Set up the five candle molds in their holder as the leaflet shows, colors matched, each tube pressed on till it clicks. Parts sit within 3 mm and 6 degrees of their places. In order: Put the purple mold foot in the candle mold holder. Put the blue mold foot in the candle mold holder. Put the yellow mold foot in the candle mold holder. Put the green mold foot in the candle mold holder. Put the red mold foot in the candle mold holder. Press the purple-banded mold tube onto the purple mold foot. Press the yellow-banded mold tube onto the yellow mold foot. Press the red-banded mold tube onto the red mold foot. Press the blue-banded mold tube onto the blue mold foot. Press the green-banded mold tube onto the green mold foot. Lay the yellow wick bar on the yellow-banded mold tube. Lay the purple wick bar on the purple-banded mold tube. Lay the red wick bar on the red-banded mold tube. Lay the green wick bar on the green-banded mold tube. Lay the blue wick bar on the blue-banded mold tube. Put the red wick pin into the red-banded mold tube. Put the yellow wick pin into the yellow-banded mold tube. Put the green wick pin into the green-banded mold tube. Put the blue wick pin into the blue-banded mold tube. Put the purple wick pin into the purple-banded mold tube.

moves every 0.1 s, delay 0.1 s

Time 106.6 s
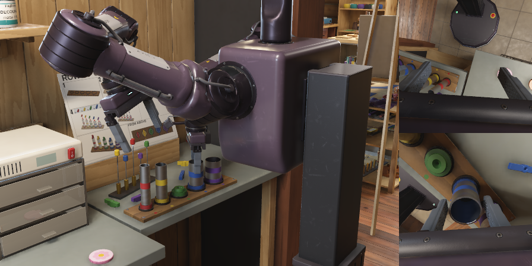C517 R498643625500600500485500599058e556541655 L468590537537593505446526420110e451523457

R501500500
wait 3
R501485500
R502469501
R506458504
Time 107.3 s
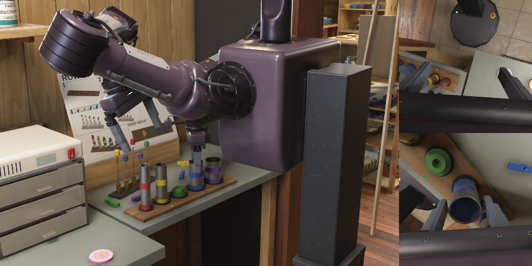C517 R497641625500600500485500599058e557540655 L467590537537593505446526420110e451523457

R511457511e521480499
R508470526499500502500e528488502
R503488541499501506500e531501504
R497503549499502509500
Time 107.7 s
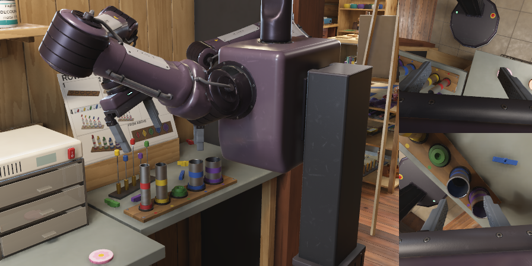C517 R500625630498600500485500599058e567533656 L468590537537593506446526420110e451523457

R491509551499502511500
R487508550499502512500
R484505548499502513500
R484502548500502513500
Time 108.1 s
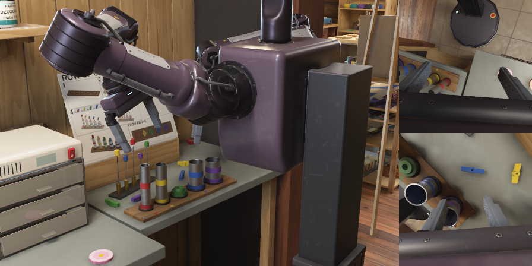C517 R496627653483598498488500599058e579538658 L468590537537593505446526420110e451523457

R486501549500502512500
R491502551500501511500e503507501
R497503552500501509500e502506501
R502503552500501509500e500507501
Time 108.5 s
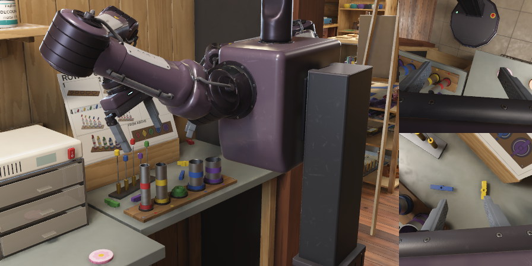C517 R490629674466594497490500600058e584543658 L468590537537593506446526420110e451523457

R504504550500501509500e498507501
R502504550501501509500
R497504550501501510500
R486502547500502512500
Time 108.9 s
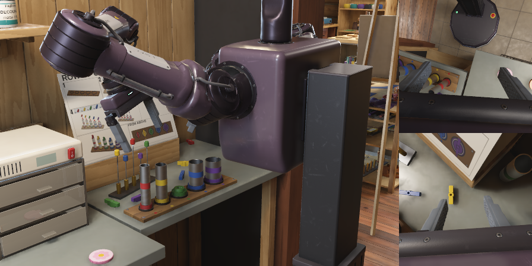C517 R490631698454589497492499600058e583546659 L468590537537593505446526420110e451523457

R474500543500503514500
R465499536499503513500
R463499529499503511500
R468503519499502509500
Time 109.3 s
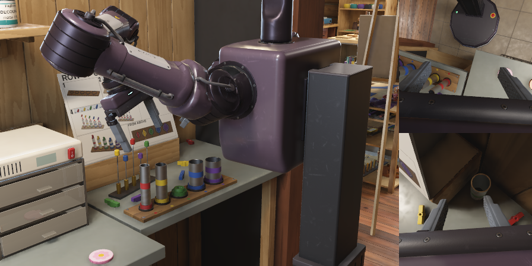C517 R481632717438579498495499600058e571553659 L468590537537593505446526420110e451523457

R477507510499502507500
R488505503
hold
hold
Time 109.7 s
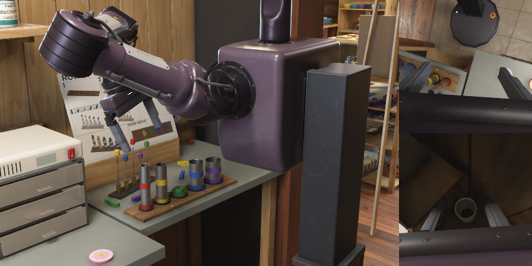C517 R470634724431572498497500600058e557562657 L467590537537593505446526420110e452523457

hold
hold
hold
R500499497
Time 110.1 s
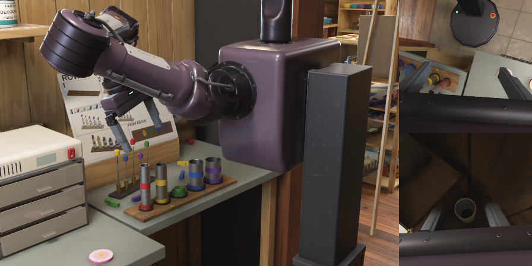C517 R470634724431572499498500600058e557562657 L468590537537593505446526420110e451523457

R500498496
hold
R501498497
hold
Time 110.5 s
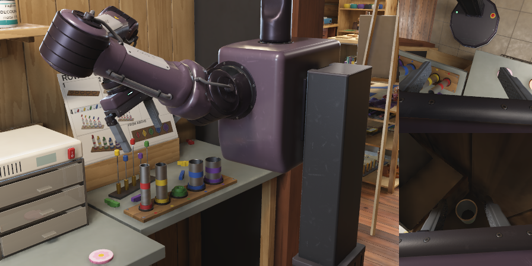C517 R470634723431572498498500600058e558561657 L468590537537593505446526420110e452523457

hold
R502506498
R504513498
R503517498
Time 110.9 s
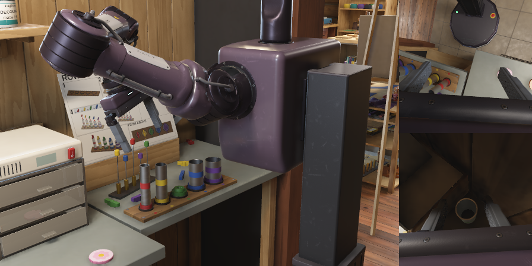C517 R470636723431572498498500600058e558562657 L468590537537593505446526420110e452523457

R502517498
R501516497
R501512498
R502506497
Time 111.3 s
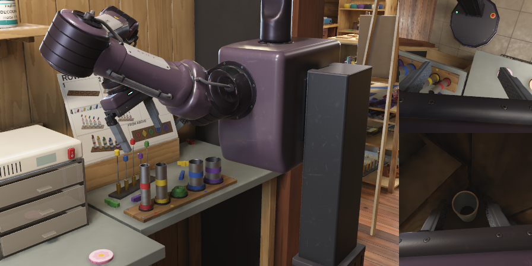C517 R470643723431572498498500600058e555567655 L468590537537593505446526420110e451523457

hold
hold
hold
R501499498
